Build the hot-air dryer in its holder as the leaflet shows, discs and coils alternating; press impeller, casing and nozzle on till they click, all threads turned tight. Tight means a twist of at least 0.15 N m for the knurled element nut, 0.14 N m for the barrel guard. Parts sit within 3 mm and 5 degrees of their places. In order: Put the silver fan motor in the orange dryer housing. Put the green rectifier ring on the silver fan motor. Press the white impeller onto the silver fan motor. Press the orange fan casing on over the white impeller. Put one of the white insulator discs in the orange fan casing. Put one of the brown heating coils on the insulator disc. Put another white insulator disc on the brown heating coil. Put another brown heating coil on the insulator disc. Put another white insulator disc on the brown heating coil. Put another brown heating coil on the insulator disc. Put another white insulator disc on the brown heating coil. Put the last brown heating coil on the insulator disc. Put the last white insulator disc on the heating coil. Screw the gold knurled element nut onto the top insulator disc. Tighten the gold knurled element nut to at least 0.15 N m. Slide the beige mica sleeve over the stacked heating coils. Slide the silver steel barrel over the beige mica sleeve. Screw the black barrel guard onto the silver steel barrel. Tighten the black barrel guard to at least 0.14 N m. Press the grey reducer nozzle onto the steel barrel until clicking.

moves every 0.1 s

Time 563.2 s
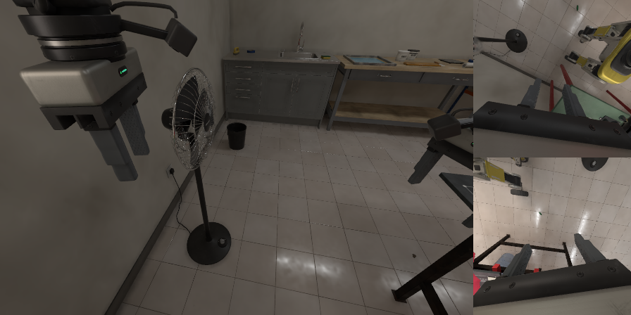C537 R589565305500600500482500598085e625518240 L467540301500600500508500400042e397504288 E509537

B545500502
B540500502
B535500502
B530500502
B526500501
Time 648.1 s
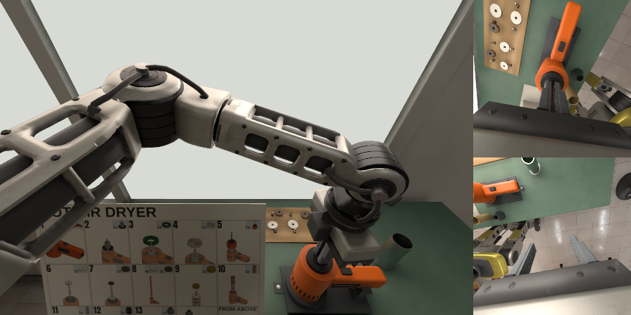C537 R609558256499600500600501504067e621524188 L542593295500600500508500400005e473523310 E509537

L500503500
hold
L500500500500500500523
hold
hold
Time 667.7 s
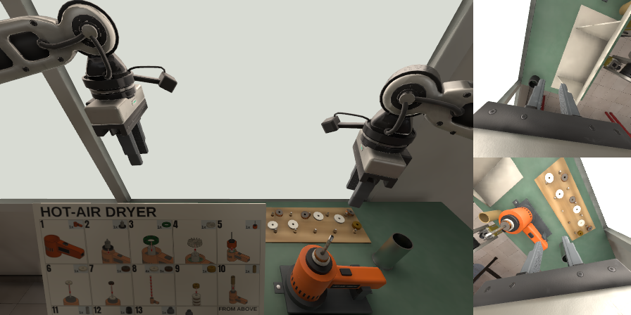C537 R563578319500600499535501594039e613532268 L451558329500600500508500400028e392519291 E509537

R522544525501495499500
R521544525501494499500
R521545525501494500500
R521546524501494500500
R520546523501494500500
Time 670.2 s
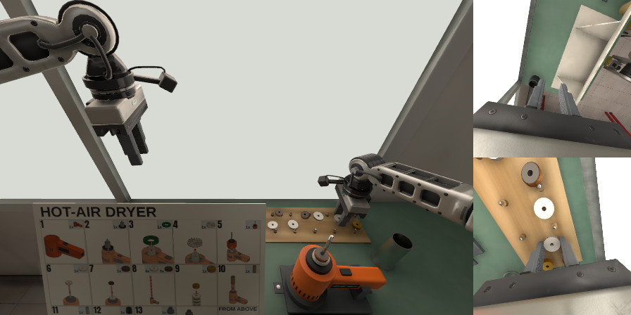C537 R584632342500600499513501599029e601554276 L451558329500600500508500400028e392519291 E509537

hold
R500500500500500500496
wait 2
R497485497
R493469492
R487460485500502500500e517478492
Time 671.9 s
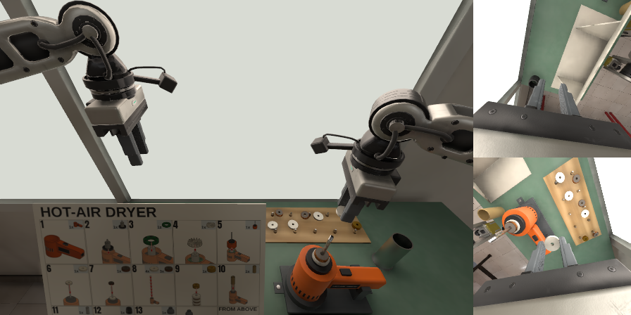C537 R556580311501600500529500596028e614534268 L451558329500600500508500400028e392519291 E509537

R473466470499505500500
R472470469499504501500
R472476469499504501500e491484509
R478493475500504500500
R485509484500504500500
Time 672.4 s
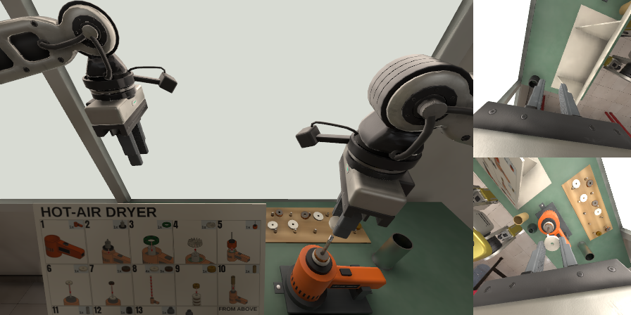C537 R543570296501600500537499593028e610527272 L451558329500600500508500400028e392519291 E509537

R493510493
R498504498
hold
hold
R500503500500500500490
R501507500
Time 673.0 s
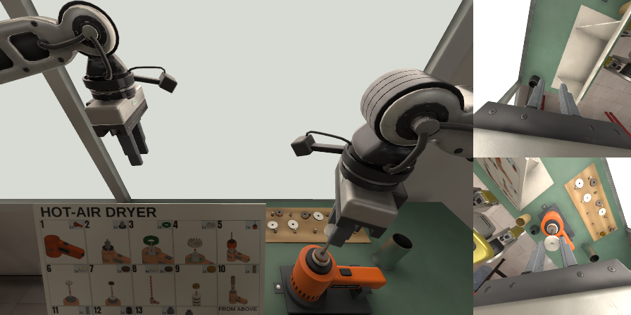C537 R541573295500600500538500593028e609528273 L451558329500600500508500400028e392519291 E509537

R501507500
R500506500
R500507500
R500508500
hold
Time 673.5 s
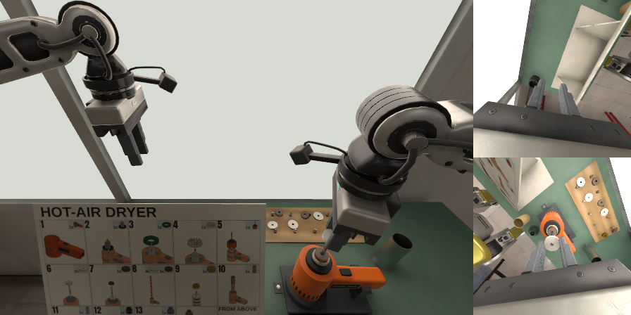C537 R542577295500600500538500593028e610530273 L451558329500600500508500400028e392519291 E509537

R500501500
hold
hold
R500509500
R500518500
R500522500
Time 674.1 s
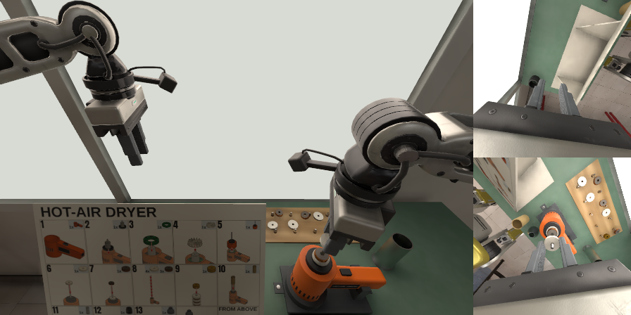C537 R542581295500600500538500593028e610532272 L451558329500600500508500400028e392519291 E509537

R500522500
R500519500
R500515500
R500510500
R500506500500500500511
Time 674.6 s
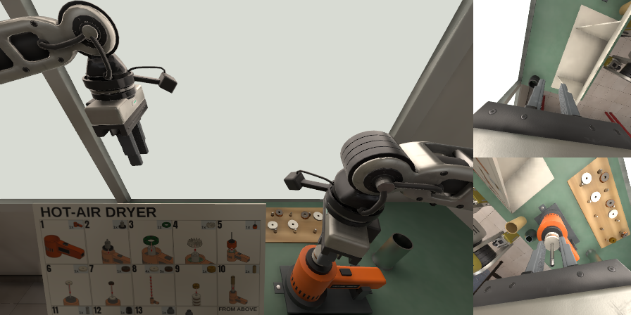C537 R541590295500600500538500593028e610537272 L451558329500600500508500400028e392519291 E509537

hold
hold
R500500500
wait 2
R499483501
R496467503500500500495
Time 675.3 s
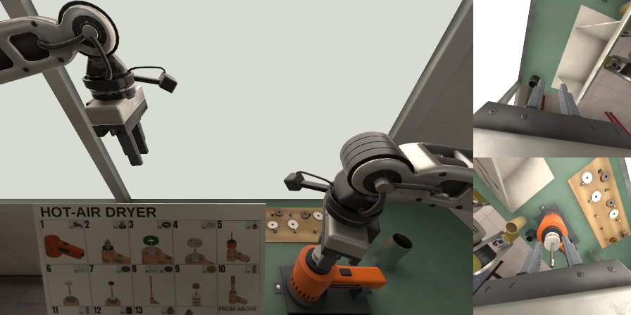C537 R541588295500600500538500593039e610536272 L451558329500600500508500400028e392519291 E509537

R488461510500498500500
R479466518500495500500
R471484527500493500500e470487525
R469505534499493500500
R474521538500493500500
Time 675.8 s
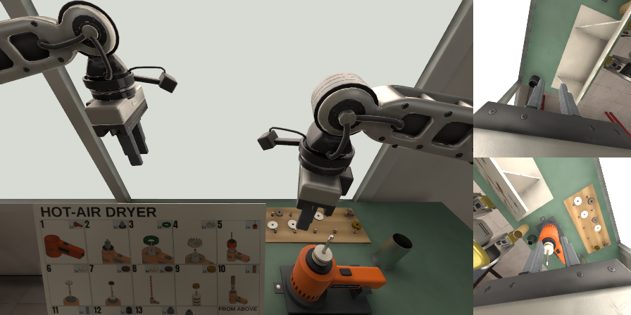C537 R530576307500600499530501596034e597529283 L451558329500600500508500400028e392519291 E509537

R481531538500493500500
R489537537501492500500
R495540537501492500500
R502541537501493500500
R508541536501493501500
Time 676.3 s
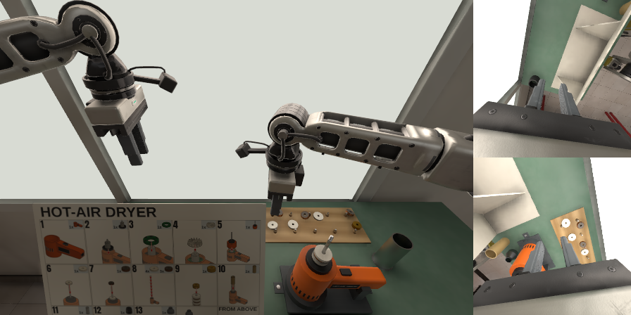C537 R524595327501600499516501599034e585538290 L451558329500600500508500400028e392519291 E509537

R513541535501493501500
R516540534501493500500
R519540532501492500500
R521540528501492500500
R518536521501493500500
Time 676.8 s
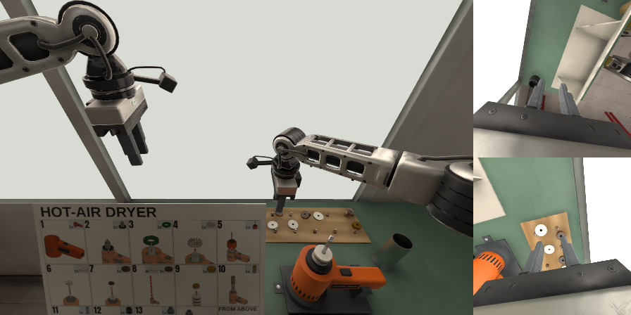C537 R533616344500600499502501600034e579548291 L451558329500600500508500400028e392519291 E509537

R513529514501493500500
R507517506
hold
hold
hold
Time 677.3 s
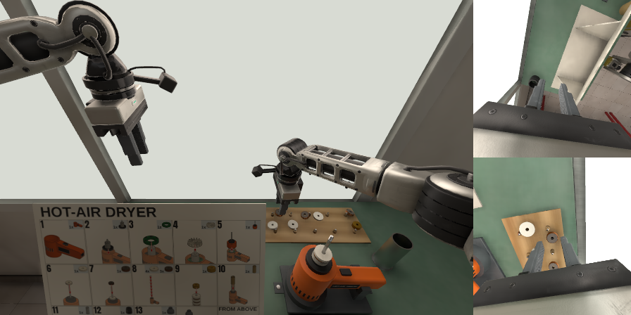C537 R536624348500600500496500600034e576552291 L451558329500600500508500400028e392519291 E509537

R500513501
R500524500
R500520499
R501508500
R500502500
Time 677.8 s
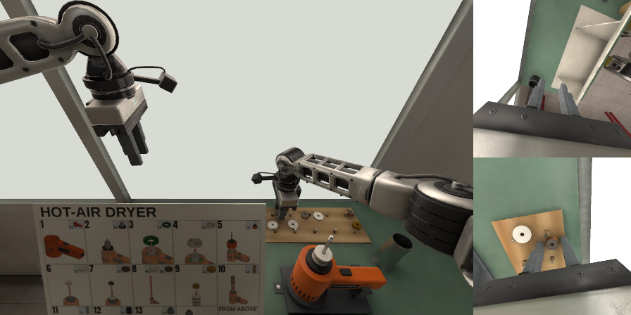C537 R536631348500600500496500600034e574555290 L451558329500600500508500400028e392519291 E509537

hold
R500500500500500500496
hold
R500500500500500500496
hold
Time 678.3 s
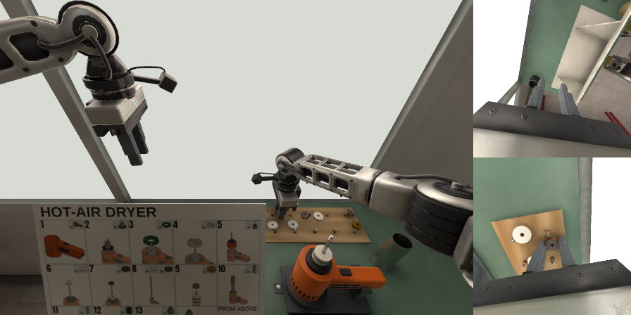C537 R536632348500600500496500600026e574555290 L451558329500600500508500400028e392519291 E509537

R500500500500500500496
hold
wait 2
R500485498
R500470496
R502460490
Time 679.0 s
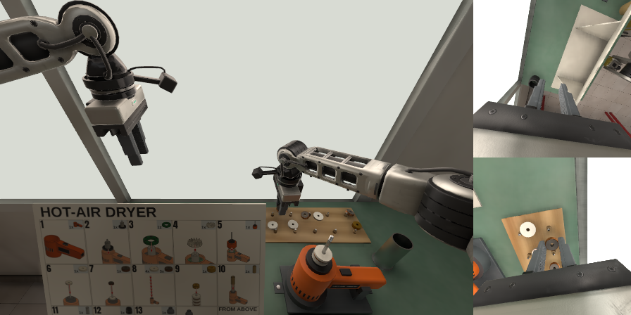C537 R536623346500600500496500600025e577552290 L451558329500600500508500400028e392519291 E509537

R502457482
R503456476
R503458473
R503459471
R503460469
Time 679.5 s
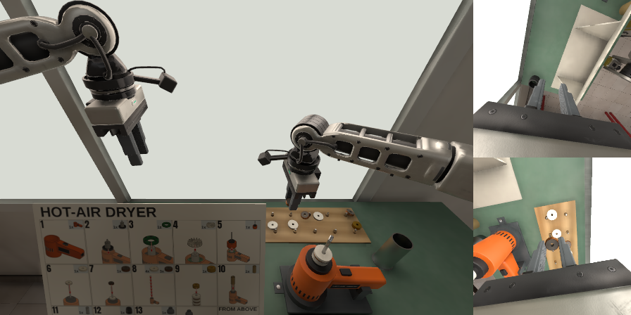C537 R538600333500600501496499600025e592541286 L451558329500600500508500400028e392519291 E509537

R503461468
R503463467
R504463466
R504464465
R504465464
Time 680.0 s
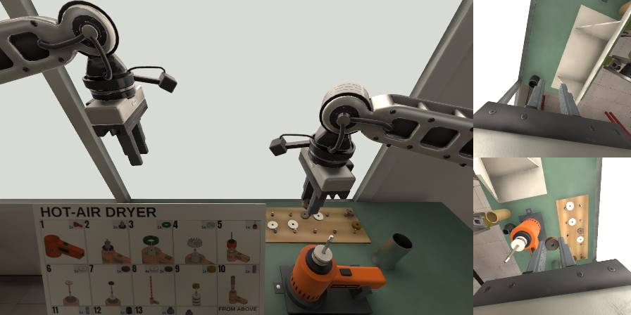C537 R540579314500600501496499600025e602532280 L451558329500600500508500400028e392519291 E509537

R504466463
R504470462
R504478462e510485488
R503495470
R502510481
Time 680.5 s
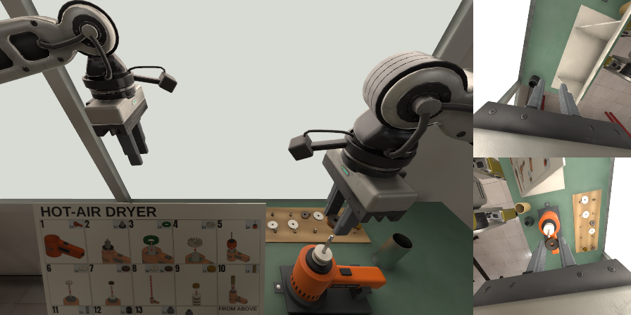C537 R542570296500600501496499600025e609525273 L451558329500600500508500400028e392519291 E509537

R500511491
hold
hold
hold
R500504501500500500490
R500507501
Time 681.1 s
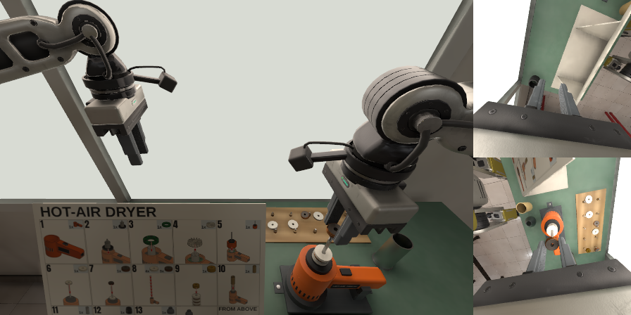C537 R541572295500600500496500600025e609527273 L451558329500600500508500400028e392519291 E509537

R500507500
R500506500
R500507500
R500507500
R500505500
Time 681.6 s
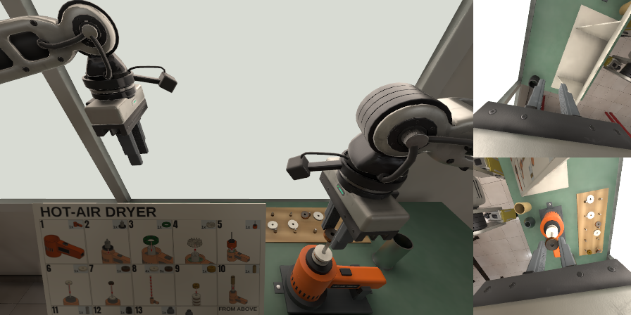C537 R541576295500600500496500600025e610529272 L451558329500600500508500400028e392519291 E509537

hold
hold
hold
R500508500
R500517500
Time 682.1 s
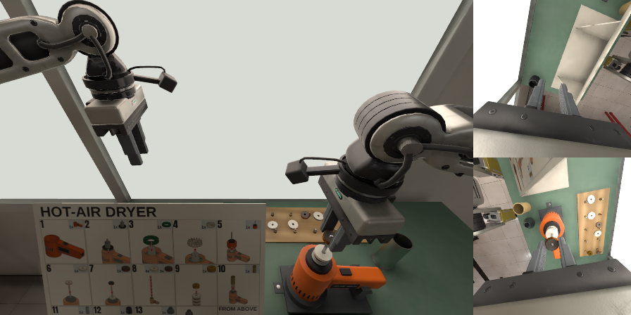C537 R542579295500600500496500600025e610530273 L451558329500600500508500400028e392519291 E509537

R500520500
R500518500
R500516500
R500513500
R500510500
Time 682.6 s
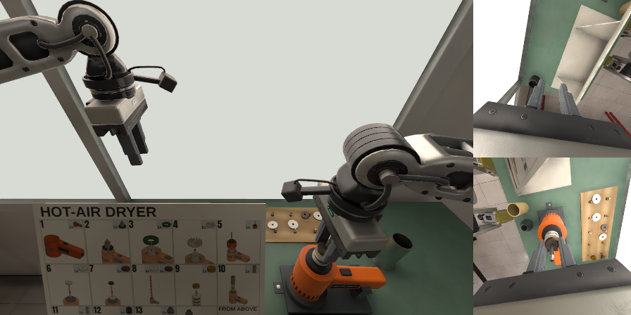C537 R541588295500600500496500600025e610534272 L451558329500600500508500400028e392519291 E509537

R500506500500500500510
R500502500500500500509
hold
R500500500
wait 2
R500484500
